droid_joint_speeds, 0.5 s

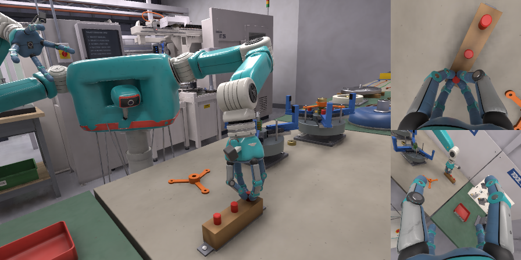R joints 65 41 -8 133 83 -87 127, 368 -80 399, 40 79 -46, 85 -51 -15, 126, tips 0 -73 123, 72 0 123, 0 72 123, -72 0 123. L joints 75 71 -85 83 -93 63 -37, 554 436 57, 22 6 -97, 38 -92 3, 9, tips 0 11 122, 11 0 123, 0 -11 123, -12 0 123. Torso joints 453. Base. Camera 982 368 330, -96 -8 -27, -6 99 -9

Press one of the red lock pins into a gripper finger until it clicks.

[-0.01, 0.00, 0.00, 0.00, 0.00, 0.00, 0.00, 0.00, 0.000, 0.000, 0.000, 0.000, 0.000, 0.000, 0.000, 0.000, 0.000, 0.000, 0.000, 0.000, 0.13, 0.08, 0.00, 0.06, 0.07, 0.11, -0.02, 1.00, 0.000, 0.000, 0.003, 0.000, 0.000, 0.000, 0.000, 0.000, 0.000, 0.000, 0.000, 0.000, 0.002, 0.000, 0.000, 0.000]
